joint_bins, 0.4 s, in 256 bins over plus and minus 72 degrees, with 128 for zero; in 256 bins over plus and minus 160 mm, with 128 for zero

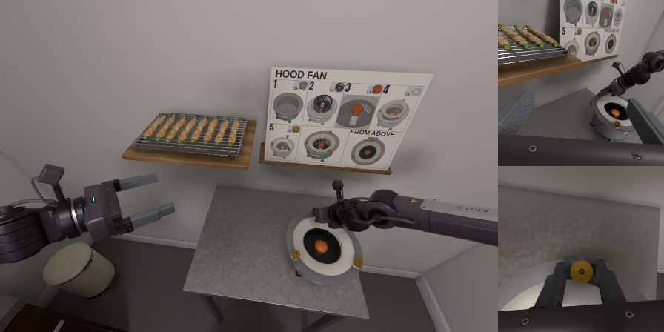R joints 89 63 -124 109 -26 -30 -66, 530 -261 158, 57 7 -82, 13 -99 1, 34. L joints -19 34 45 141 -72 18 -111, 393 194 447, 56 -80 -22, -79 -60 14, 110. Torso joints 921. Base. Head 0 44. Camera 136 0 776, 72 0 -70, 0 -100 0

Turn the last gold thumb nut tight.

130 134 126 117 134 169 79 79 128 128 128 128 128 128 128 255 128 128 128 128 128 128
